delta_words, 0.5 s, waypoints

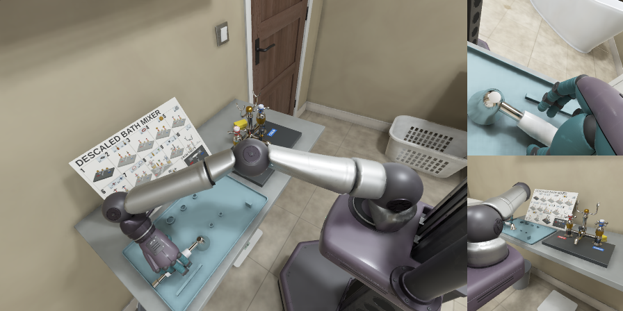R -213 647 235, 11 99 10, 68 0 -73, 45, tips 15 17 124, 23 77 125, 6 77 125, -10 41 66, -21 39 59. Base. Camera 1504, -6 71 71, 100 9 0

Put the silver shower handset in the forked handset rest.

R right 1 down 4 tipaway 0 open 1t500500500i500501500m500501500l499500500 B500500500
